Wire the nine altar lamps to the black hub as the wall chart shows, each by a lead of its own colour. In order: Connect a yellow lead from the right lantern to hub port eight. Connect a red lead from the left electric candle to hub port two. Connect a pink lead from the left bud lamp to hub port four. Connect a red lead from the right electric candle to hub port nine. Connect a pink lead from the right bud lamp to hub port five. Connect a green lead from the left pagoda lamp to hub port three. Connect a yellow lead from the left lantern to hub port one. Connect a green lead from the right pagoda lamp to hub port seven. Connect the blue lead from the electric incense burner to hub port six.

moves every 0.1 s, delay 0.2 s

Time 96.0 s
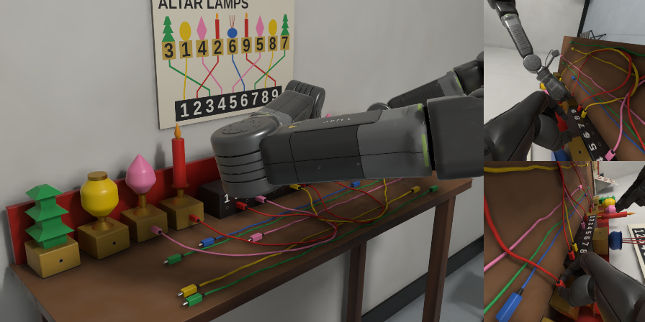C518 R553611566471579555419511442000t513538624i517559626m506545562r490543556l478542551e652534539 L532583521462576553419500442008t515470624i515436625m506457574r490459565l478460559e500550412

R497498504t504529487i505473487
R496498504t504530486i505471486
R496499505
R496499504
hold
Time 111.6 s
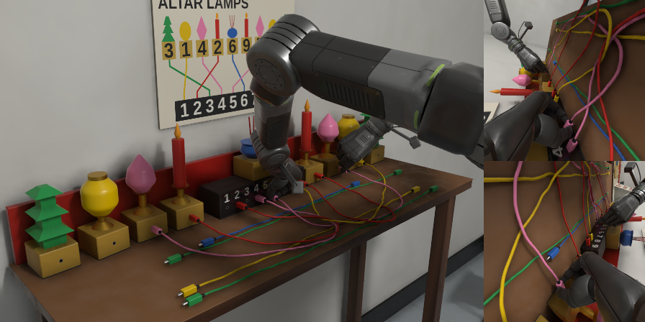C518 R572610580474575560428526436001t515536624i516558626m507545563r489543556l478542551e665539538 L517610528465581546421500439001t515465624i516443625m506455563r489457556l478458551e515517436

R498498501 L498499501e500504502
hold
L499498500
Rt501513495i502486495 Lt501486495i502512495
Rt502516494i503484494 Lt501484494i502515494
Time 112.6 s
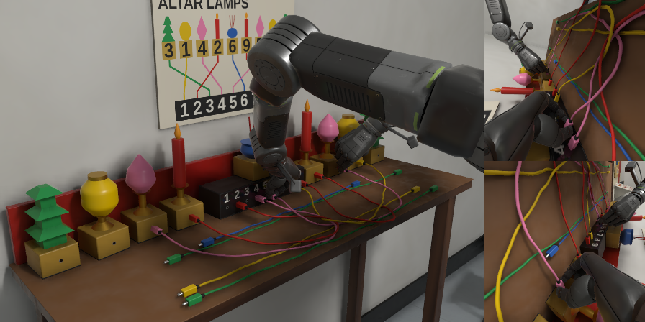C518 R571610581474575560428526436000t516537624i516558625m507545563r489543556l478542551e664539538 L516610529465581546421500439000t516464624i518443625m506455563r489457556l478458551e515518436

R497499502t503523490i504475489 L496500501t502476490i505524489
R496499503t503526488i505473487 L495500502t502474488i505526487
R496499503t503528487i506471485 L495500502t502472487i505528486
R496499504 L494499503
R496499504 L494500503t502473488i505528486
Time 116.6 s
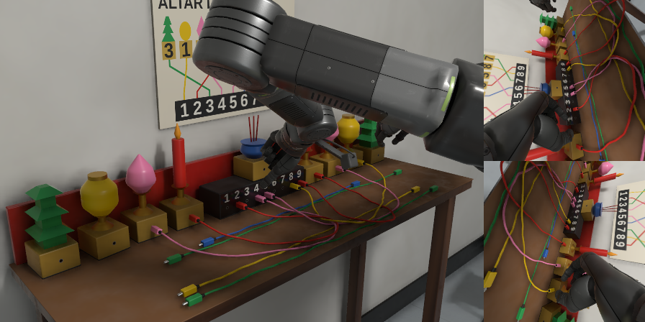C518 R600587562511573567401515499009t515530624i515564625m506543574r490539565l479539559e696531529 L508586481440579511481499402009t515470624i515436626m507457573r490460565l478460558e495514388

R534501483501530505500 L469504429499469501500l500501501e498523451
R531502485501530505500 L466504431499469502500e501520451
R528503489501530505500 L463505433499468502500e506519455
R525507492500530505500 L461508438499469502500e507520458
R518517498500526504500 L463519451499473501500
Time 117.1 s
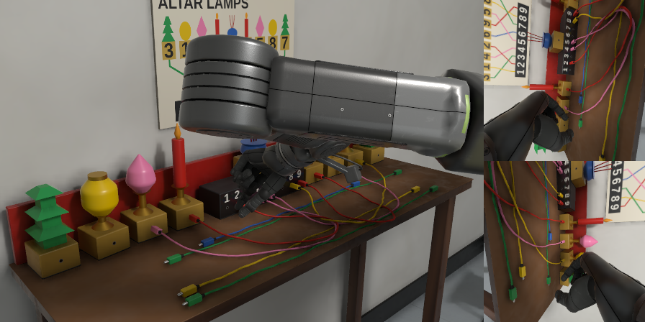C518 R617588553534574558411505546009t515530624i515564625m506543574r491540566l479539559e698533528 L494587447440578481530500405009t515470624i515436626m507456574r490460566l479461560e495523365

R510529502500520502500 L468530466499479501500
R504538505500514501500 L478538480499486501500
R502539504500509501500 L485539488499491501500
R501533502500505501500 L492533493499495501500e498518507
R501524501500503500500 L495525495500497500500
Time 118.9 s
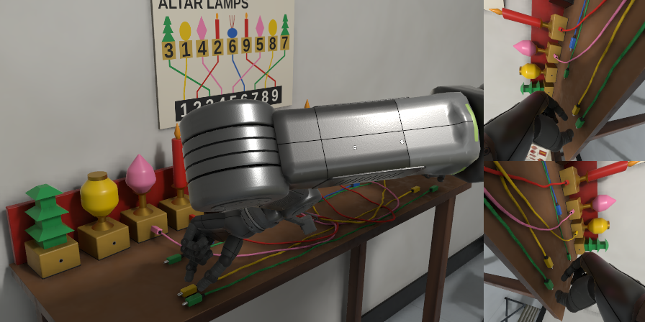C518 R624608553549576542435500576009t515530624i515564625m506543574r491540566l479539559e688540532 L478608426451576458565500424009t515470624i515436626m507456574r490460566l479461560e495535360

R501508500 L501508500
R501516500500499501500 L501516500
R501520500 L501520500
R500516499 L500517500501500500500
R500510499 L501510500
L500504499
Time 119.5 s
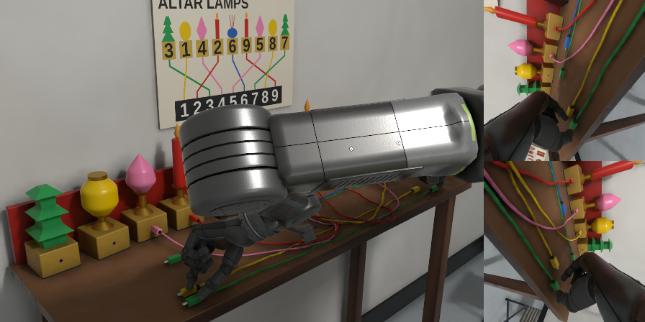C518 R625613553548577542434500576009t515530624i515564625m506543574r491540566l479539559e687542533 L478613427451576458565500424009t515470624i515436626m507456574r490460566l479461560e495538362

hold
Rt501503499i500498499
Rt501505499i500496499m500500498r499501498l500501498
Rt501507499i501494499m500500497r500500497l501500497 Lt500496501i501506500
Rt501506499i501494499m500500497l501500497
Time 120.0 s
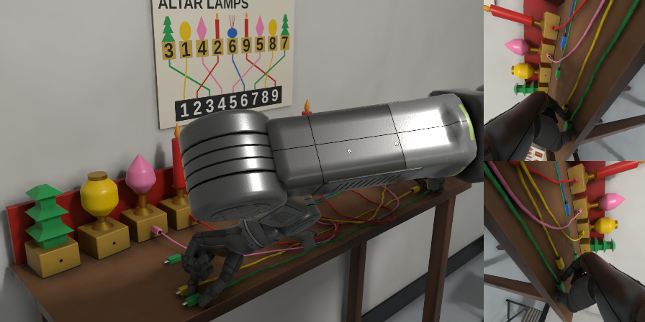C518 R625615553548577542434499575007t514531624i515563625m506543574r491540566l479539559e686543533 L478615427451577459565501424009t515470624i515437626m507456574r490460566l479461560e495538363

Rt501505499m500500497r500500497l501501498 L500500500t500495500i501507500
Rt501504499i501495499m500500497r500500497l500500498 Lt500493499i501507499
Rt501504499m500500497l500500498 Lt500493499i501507499
Rm500500497r500500497l500500498 Lt501493498i501508497l500500499
R500500500t501506498i501494498m500500497l500501498 Lt502487495i503515494m500500497r500500497l501500498
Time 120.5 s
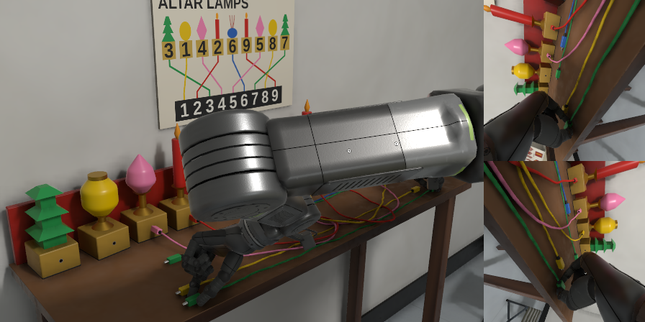C518 R625615553548577542434499575001t515536623i516559624m506543569r490540561l479539555e687543533 L478615427451577459565501424002t514466625i516442626m507456574r490460566l479461560e495538363

Rt501508497i501492497m500500497r500501497l500501498 Lt503481492i504521491l501500497
Rt501510497i501490497m500500497l500501498 Li504520492m500500497r500500497
R500498500t501513495i502487495m500501498 L501499499t503479492i504522490m500500497r500500497l501499497
R501489499t501509497i502491497m500501498r499501499l500501499 L503492499t503477491i502524489m500500497r500500497
R502476498t501506499i501494498 L503480497t505477491i500524488m500500497l501500498
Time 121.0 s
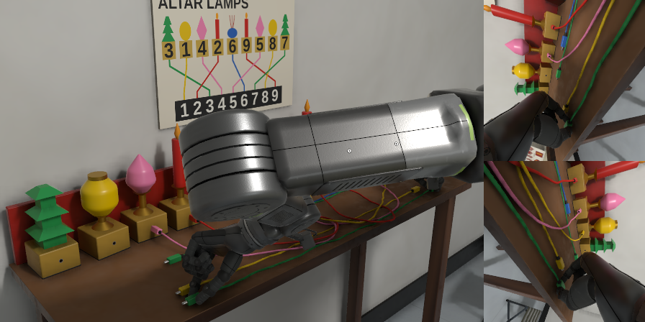C518 R625615553548577542434499575000t515536623i516559624m506543564r491541557l479541552e686543533 L478614427450576459565502424000t514464624i521444626m507456571r490460563l479461557e495538362

R501460497m500501499r499501499l500501499 L503460497t506483494i504517493m500500497r500500497l500500498e504485486
R500447497t501506498r500501499 L505447496t505489497i502511496m500500497l500500498e505480481
R497435496500499500500t501508498i501493498r500502499e511477497 L507435495499501500500m500500497r500499497l500500498e507478479
R494426495500498499500t500509497i501491497e507474498 L509427495499502500500t504486496i500514495m500500497l500499498e508480478
R489423491500496499500t501512496i502489496e501483500 L510423496498503500500t503483494i502516493e509480479
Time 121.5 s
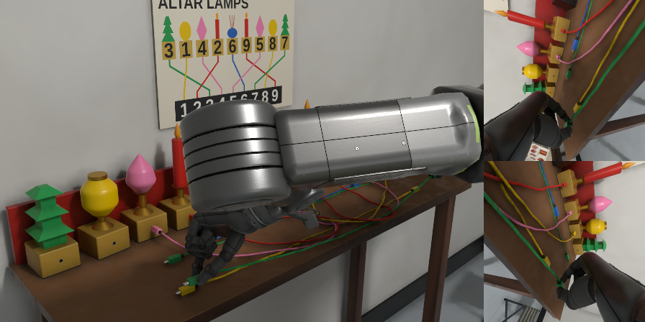C518 R625600552548577542434499575001t515536623i516559624m506545563r490542556l478542551e692537531 L480600426451577459565501424000t515465624i518443626m507456566r490460559l479460553e497531355

R482428485500494499500t501514495i502486495e491477505 L509428496498506500500t503481493i503519492m500499498r499499499e509484482
R465452473500487500500t502516494i503484494e471478511 L501452496496512500500t503479492i503521491l500499499e511492478
R447477464500480500500t502518493i503482493e453481516 L491479495493518500500t503477491i502523490r500499499
R436497457500475499500t503520492i504480492e442489517 L480497495492523500500t504476490i503524489r500499499l500499499
R432501457500473499500t502517494i502484494 L475501495491526501500i505524489r500498499
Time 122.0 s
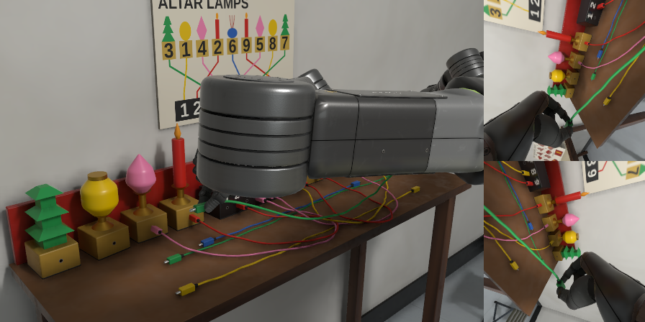C518 R615569545542577548425499566000t515537623i516558624m506545563r490543556l478542551e683526534 L483570424446575462555498417000t516465624i516444626m507455563r490459557l478459551e502526344

R432501457500472500500t501510497i499490497 L473500495492527501500
R433501459499471500500t503511496i497488495 L473501495491527500500
R433501460499471501500t505514495i502485494e448497501 L472501496491528500500
R433501462500471501500t504517494i503483493e451496498 L471501497491528500500
R432502464500470501500t503519493i503481492e454498495 L469501498492529501500
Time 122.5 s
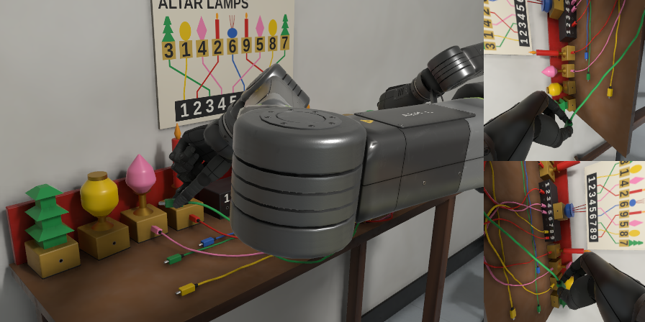C518 R582570525518576562404501527000t514537623i516558625m506545563r490543556l478542551e655524538 L470570422433571477517484403000t516464624i516444626m507455563r490457556l478458551e510532332

R431502465500469500500t503520492e459502495 L467500499492529501500
R430502468499468501500t503521491i504479491e463504493 L466501502491529501500
R430503472499468501500e464504491 L464501505490530501500
R429504481499468501500 L460503511490531501500
R430508491499468501500 L456506518491531501500t502476491
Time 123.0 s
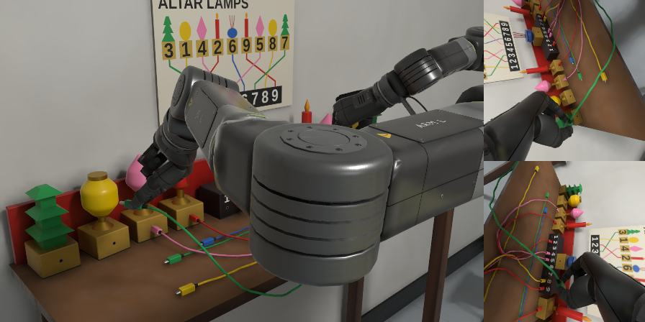C518 R548571508487577563402501478000t515537623i516558625m506545563r490543556l478542551e635524535 L455571422427569500472471409000t516464624i516444626m507455563r490457556l478458551e509532332

R439522505499473501500 L457522527492525501500
R450539516499479502500 L460539533494519501500t502480492i504521491
R464550521500486502500e484526494 L466551532496513501500t502482493i504519492
R474550520500490502500 L472550528497509501500t502480492i504521491
R482543517500494501500 L479543522498506501500t502477491i502524489
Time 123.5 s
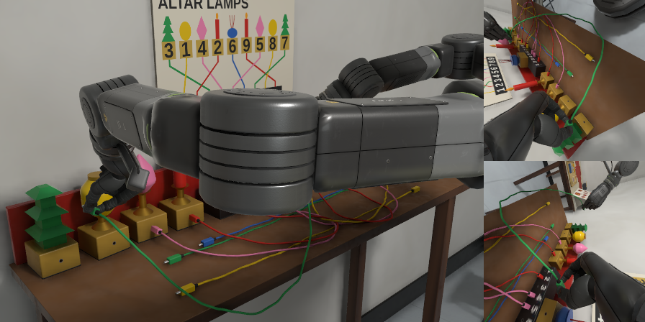C518 R517581507462577551420501440000t515537623i516558625m506545563r490543556l478542551e623531531 L434582434431569520439460431000t516464624i516444626m507455563r490457556l478458551e498528353

R487537515500496501500 L484536517499504501500t504477491i499525488
R491528513500497501500 L488528513t507477491e493513530
R494521510t501513495i502485494 L491521510500502500500i503525488
R497511506t500507498i501491497 L495511507t506484494i503518493
Lt504490497i502512496
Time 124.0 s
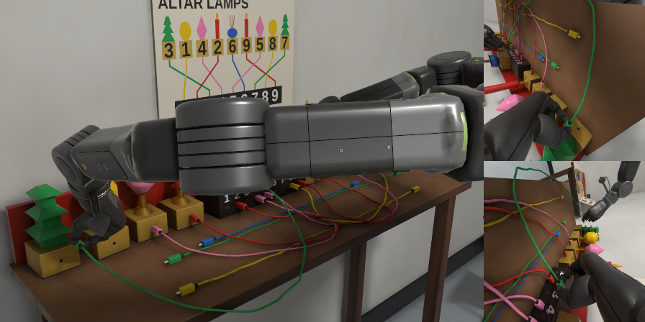C518 R509600514457577547426500433000t515537623i516558625m506545563r490543556l478542551e618539529 L425601444433570524434458437000t514464624i516444626m507455563r490457556l478458551e493534370

Rt501508498 Lt502489497
L502498499500500501500
hold
hold
hold
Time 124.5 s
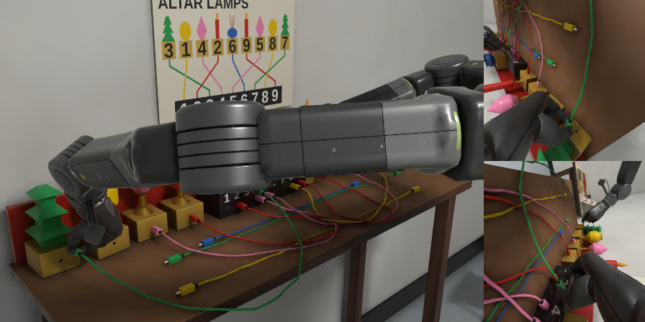C518 R508602515457577547426500433001t515536624i516558625m506545563r490543556l478542551e617540529 L424603445433570525434458438001t517465625i516443626m507455563r490457556l478458551e493535371

hold
L502498500
R502499500 L503497500
Lt500489496
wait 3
R502505500499500499500 L499504498498504499500
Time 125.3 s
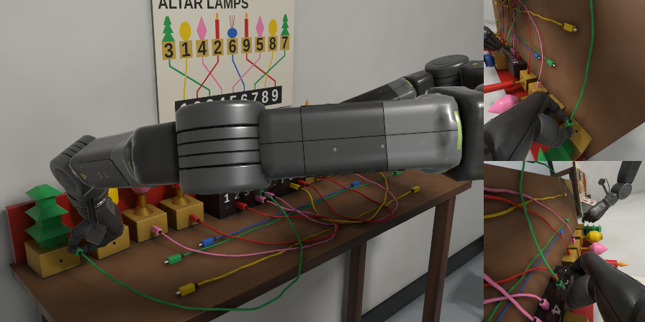C518 R508602515457577547426500433001t515536624i516558625m506545563r490543556l478542551e618540529 L424603445433569525434458438001t516465624i516443626m507455563r490457556l478458551e493535371

R501512501498500498500 L496509496496507497500
R500518503498500498500 L493514496496508497500
R498518504 L492514498498506498500
R497514505499500499500 L492512500499503499500
R496508505 L493507502
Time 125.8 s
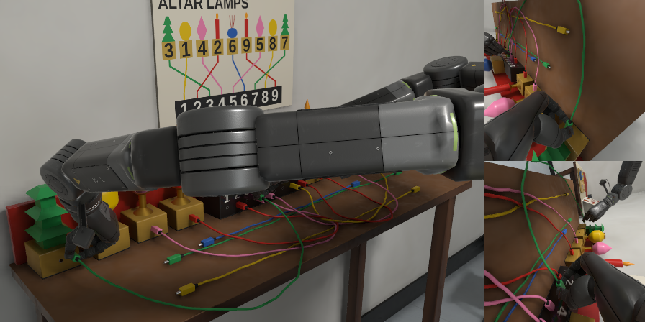C518 R508607516459579546426500433001t515536624i516558625m506545563r490543556l478542551e616542527 L422607444437573527428458445001t516465624i516443626m507455563r490457556l478458551e493539377

R497502504 L496502502
Lt499489497
hold
R502499500
L501498500
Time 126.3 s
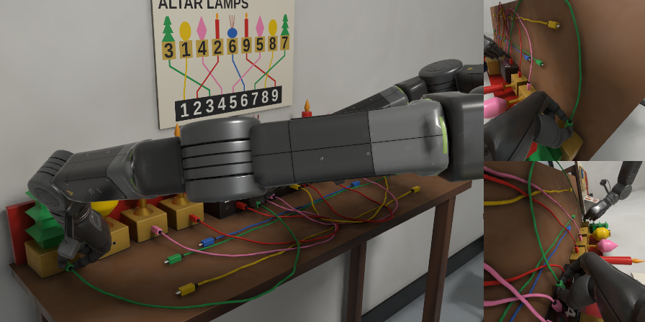C518 R506610517459579545426500433001t515536624i516558625m506545563r490543556l478542551e614542526 L419610445438573528426458447001t515465624i516443626m507455563r490457556l478458551e493542382

hold
hold
hold
R501499500 L501498500
R500499500 L500499500
R499500501 L499499501
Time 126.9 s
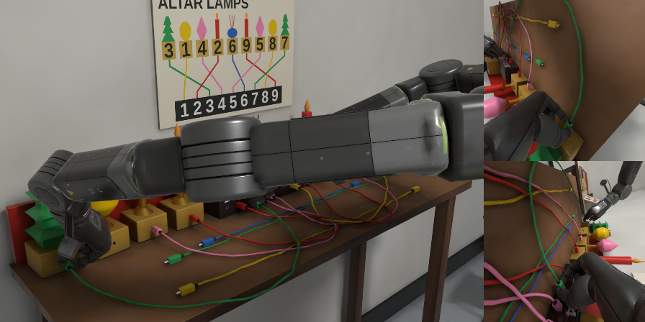C518 R506610517459579545426500433001t515536624i516558625m506545563r490543556l478542551e614542526 L419610445438573528427458447001t514465625i516443626m507455563r490457556l478458551e493542383

R499499502 L499499502
R499499502 L500498503
R499498502 L501498502
hold
hold
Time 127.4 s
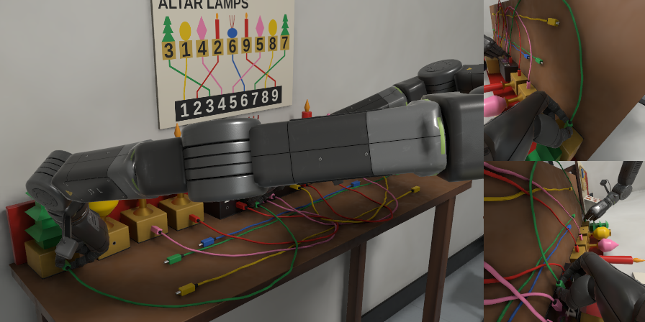C518 R505611518459579545426500433001t515536624i516558625m506545563r490543556l478542551e613542526 L418610446438573528427458447001t515465625i516443626m507455563r490457556l478458551e493543385

hold
R501499501t501512496i502490496 L501499501t502486496i503514495
R500499502i502489496 L500499502t502486495
L500499503i502515494
R500499503t501514496i502487496 L500499504t501485495i502516494
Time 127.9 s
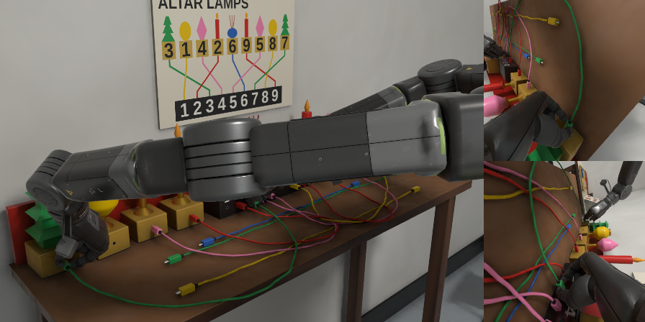C518 R505610518459579545426500433000t515536624i516558624m506545563r490543556l478542551e613542526 L418610446438573528427458447001t516465625i517443626m507455563r490457556l478458551e493543386

R499499504t501517494i502485494 L500499504t501482494i502519492
R499500505t501519493i503482493 L499498504t501479492i503522490
R498500505t502521491i504478490 L499498504t501476491i504524489
R498500505t502524489i505476489 L498499505t502473489i505527487
R497499506t502526488i505474487 L497499506t502471487i503529484
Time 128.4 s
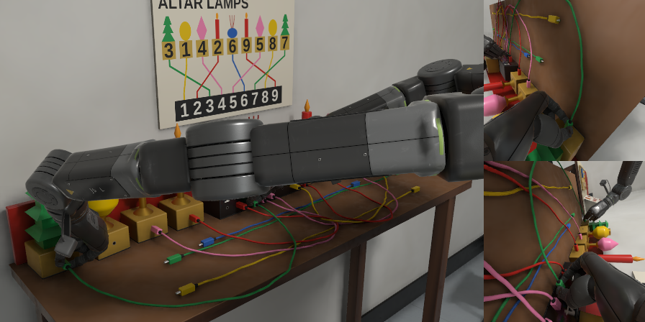C518 R504611519459579545426500433000t516537624i516558625m506545563r490543556l478542551e612542525 L417610447438573528427458447000t516465624i518444626m507455563r490457556l478458551e494544390

R497499507 L496499507
R497500506
hold
R500500503e497497499 L501499501
R502500501 L502499500
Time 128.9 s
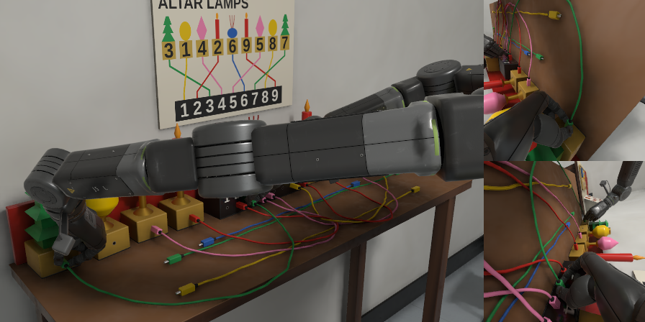C518 R503610520459579545426500432000t516537624i516558624m506545563r490543556l478542551e612543525 L416610448438573528427458447000t517464624i517444626m507455563r490457556l478458551e495546395

R503499499 L503498498
R504499497 L504498497
hold
Rt502519493i504480492 L504497498t501479492i503523490
Rt502520492i504479491 Lt502477491i504524489
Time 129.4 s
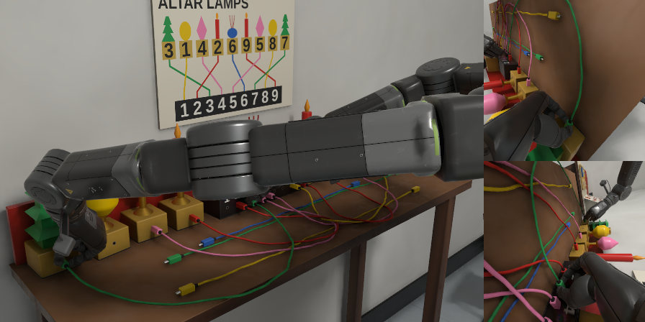C518 R504611520459579545426500433000t515538623i516558625m506545563r490543556l478542551e612541525 L416611448438573528427458447000t516464624i517444626m507455563r490457556l478458551e494544390

Rt502523490i503476489 Lt502474489i504527486
Rt503526488i501473486 Lt503472487i505530484
Rt503523490i502476489
Rt503514495i501484494
Rt503510497i501488496
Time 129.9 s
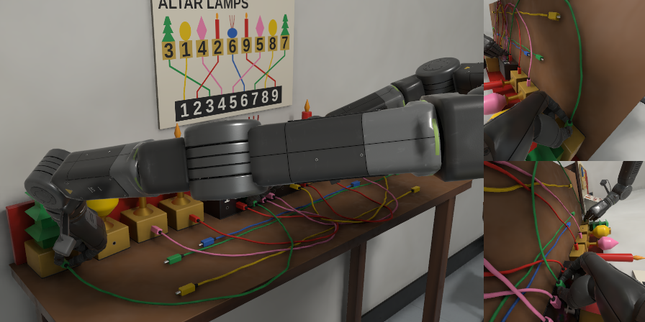C518 R504611520459579545426500433000t514538623i517558625m506545563r490543556l478542551e612541525 L416610447438573528427458447000t515464624i516444626m507455563r490457556l478458551e494544389

hold
hold
hold
R502498498
hold
hold
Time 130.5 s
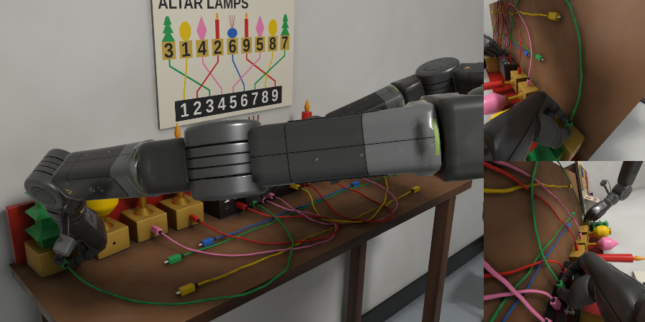C518 R504611520459579545426500433000t514537624i516558625m506545563r490543556l478542551e612541525 L416610447438573528427458447000t515464624i516444626m507455563r490457556l478458551e494544389

R503498498t503510497i502490497 Lt503478492i504523490
R503497498t501503499i501497499 L504497499t501492498i501508497
Rt500499500i500501500 L504496499t500501500i500499500
R502495498 L505495499t500501500i499499500
R503487498t500498500i499502500 L507488501t500502500i500499500
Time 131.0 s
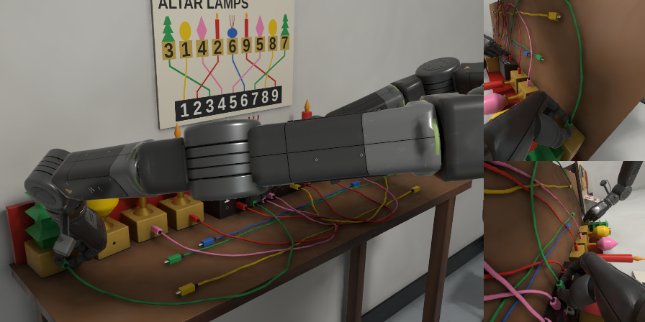C518 R504610519459579545426500433002t514535624i516559625m506545563r490543556l478542551e612541525 L417610447438573528427458447002t515465624i516443626m507455563r490457556l478458551e494544389

R504478499t500498500i499502500 L510479503t500502499i500498499
R510466498500503500500t500497500i499503500 L516466499501497500500t500505499i499494499m500500502r500501501l500501501e497472470
R519459497500507500500t501496500i500502500m500501504r500499502l500499501 L522458491502493500500t500503500i499494500r500501502e500467453
R531457495500512500500i500502500m500499507r500498506l501498505 L529457480504487500500m500501507r500502506l500501504e505467438
R541463495501517500500m500497506r500498504l500498504 L534461473505483500500i500499500m500501504r500501504l501501504
